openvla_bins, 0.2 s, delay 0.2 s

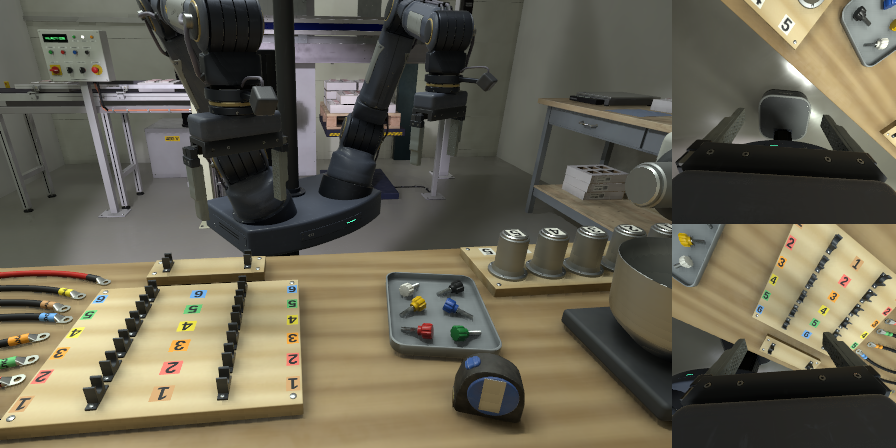R -130 -34 556, -1 91 41, -76 26 -59, 110. L 201 -142 801, -1 91 41, -76 26 -59, 110. Camera 1231, 1 -91 -41

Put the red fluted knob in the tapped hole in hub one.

140 132 126 128 144 135 162 128 128 128 128 128 128 255
